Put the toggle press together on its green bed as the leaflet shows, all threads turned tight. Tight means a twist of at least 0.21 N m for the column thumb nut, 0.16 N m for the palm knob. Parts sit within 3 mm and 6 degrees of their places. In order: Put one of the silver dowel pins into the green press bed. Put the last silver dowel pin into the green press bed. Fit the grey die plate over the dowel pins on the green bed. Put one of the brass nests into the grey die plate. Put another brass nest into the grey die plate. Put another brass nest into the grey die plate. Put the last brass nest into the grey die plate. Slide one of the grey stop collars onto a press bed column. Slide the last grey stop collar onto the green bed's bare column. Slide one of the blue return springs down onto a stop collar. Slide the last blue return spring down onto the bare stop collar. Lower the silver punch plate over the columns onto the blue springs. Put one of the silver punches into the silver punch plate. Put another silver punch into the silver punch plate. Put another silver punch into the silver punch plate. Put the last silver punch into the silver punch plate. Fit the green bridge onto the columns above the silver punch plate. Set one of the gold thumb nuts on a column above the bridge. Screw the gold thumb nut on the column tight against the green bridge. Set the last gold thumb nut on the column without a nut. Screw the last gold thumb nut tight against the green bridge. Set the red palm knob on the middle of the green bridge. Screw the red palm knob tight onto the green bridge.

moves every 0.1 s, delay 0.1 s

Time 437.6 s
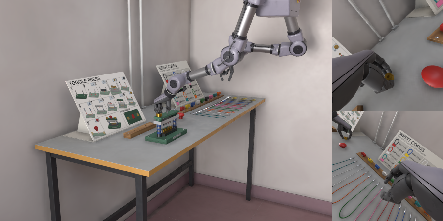C513 R594572804497599487403500525014t515527625i522567626m505543574r489540566l473538559e690520764 L496610718500600500577500436020t515470624i522436625m505435625r488457556l472460551e580526672

L510474460500489500500
L511473455500488500500
L511475455500488500500
L511475454500487500500
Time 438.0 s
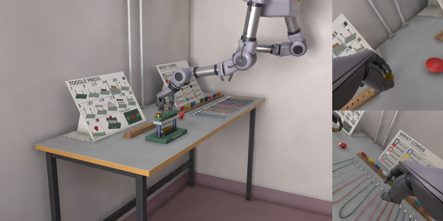C513 R594572803497599487403500525014t515527625i522567626m505543574r489540566l473538559e690520765 L499600705500600501584500446020t515470624i522436625m505435625r488457556l472460551e592530661

L512476454499487499500
L512475454499487499500
L511476455500488500500
L511478455500489500500
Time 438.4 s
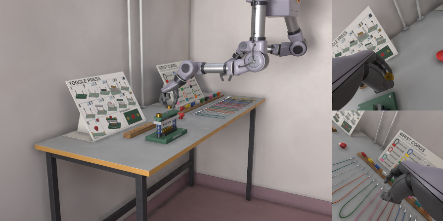C513 R594572803497599486403500525014t515527625i522567626m505543574r489540566l473538559e690520765 L505588683500600500594500465020t515470624i522436625m505435625r488457556l472460551e602530645

L511481456500490500500
L509487463500492500500
L507495471500494499500
L504503484
